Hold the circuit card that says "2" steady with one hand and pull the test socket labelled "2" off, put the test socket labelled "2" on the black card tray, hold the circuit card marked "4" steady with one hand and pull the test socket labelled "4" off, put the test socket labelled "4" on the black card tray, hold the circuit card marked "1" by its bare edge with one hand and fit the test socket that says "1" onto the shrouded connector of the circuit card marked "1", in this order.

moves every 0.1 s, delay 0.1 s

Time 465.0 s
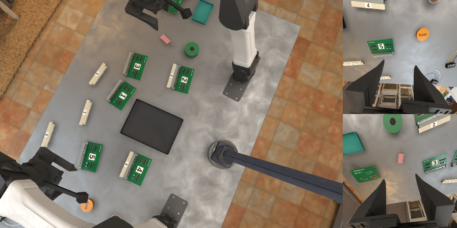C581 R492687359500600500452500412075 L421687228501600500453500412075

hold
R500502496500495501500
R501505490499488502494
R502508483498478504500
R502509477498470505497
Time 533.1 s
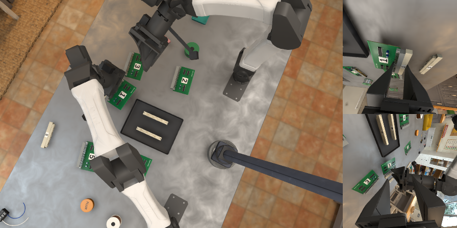C581 R480677313443559442471420447056 L447712304529591530417508555029

L499513501
L500507501500500500514
hold
hold
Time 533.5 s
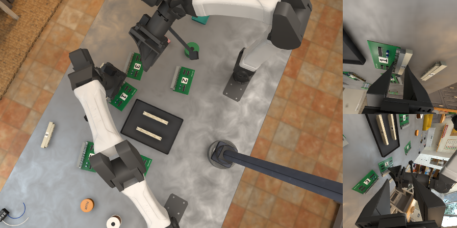C581 R480677313443559442471420447056 L447715304529591530417508555040

hold
L500501500
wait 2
L500489499
L499476496
L497464483
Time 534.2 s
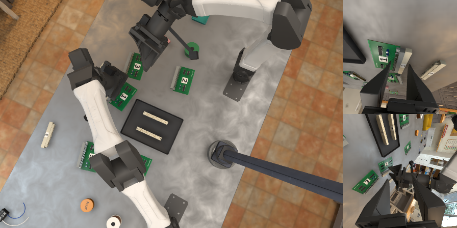C581 R480677313443559442471420447056 L446711303529591530417508555043

L496458469
L495455460
L496456459500500499500
L497464464
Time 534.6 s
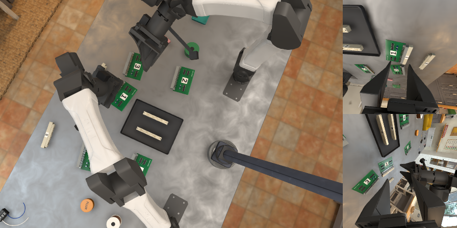C581 R480677313443559442471420447056 L445697293528591530417508555043

L498473473
L499485484
L500493493
hold
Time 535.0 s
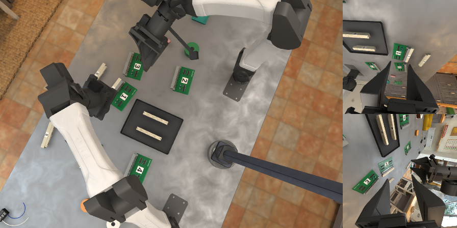C581 R480677313443559442471420447056 L444689284529591530417509555043

L501499500500500500500
hold
hold
hold
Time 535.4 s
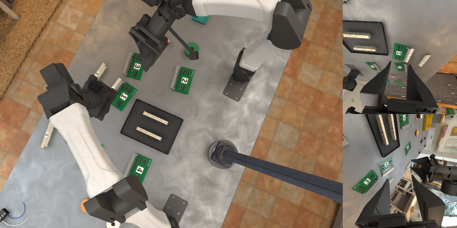C581 R480677313443559442471420447056 L444688284529591529417509555043

hold
hold
hold
hold
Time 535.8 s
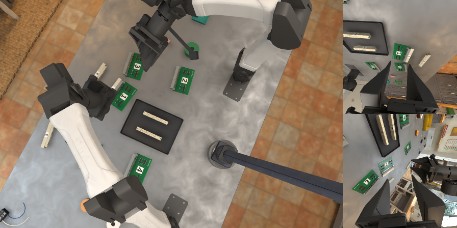C581 R480677313443559442471420447056 L444688284529591529417509555043

done
